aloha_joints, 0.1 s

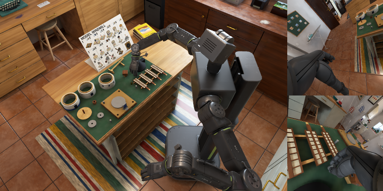R joints 69 65 -96 73 132 -58 -93, 476 -362 35, 1 0 -100, 17 98 0, 5, tips 13 29 104, 20 46 105, 5 47 105, -9 34 54, -18 33 49. L joints -64 63 92 127 89 -81 11, 318 469 304, 0 0 -100, -100 0 0, 81, tips 13 10 103, 18 -89 104, 3 -90 105, -11 -90 102, -24 -88 86. Torso joints 685. Base. Camera 320 749 1226, 6 -60 -80, -100 -5 -3
[-1.125, 1.107, 1.608, 2.223, 1.548, -1.410, 0.187, 1.00, 0.013, 0.010, 0.103, 0.018, -0.089, 0.104, 0.003, -0.090, 0.105, -0.011, -0.090, 0.102, -0.024, -0.088, 0.086, 1.205, 1.134, -1.679, 1.266, 2.298, -1.016, -1.629, 0.07, 0.013, 0.029, 0.104, 0.020, 0.046, 0.105, 0.005, 0.047, 0.105, -0.009, 0.034, 0.054, -0.018, 0.033, 0.049, 0.685, 0.000, 0.000, 0.000]

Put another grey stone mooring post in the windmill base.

[-1.125, 1.106, 1.609, 2.222, 1.549, -1.410, 0.186, 1.00, 0.013, 0.010, 0.103, 0.018, -0.089, 0.104, 0.003, -0.090, 0.105, -0.011, -0.090, 0.102, -0.024, -0.088, 0.086, 1.205, 1.134, -1.679, 1.267, 2.298, -1.015, -1.629, 0.00, 0.013, 0.033, 0.103, 0.019, 0.044, 0.104, 0.005, 0.045, 0.105, -0.009, 0.033, 0.053, -0.017, 0.033, 0.047, 0.685, 0.000, 0.000, 0.000]
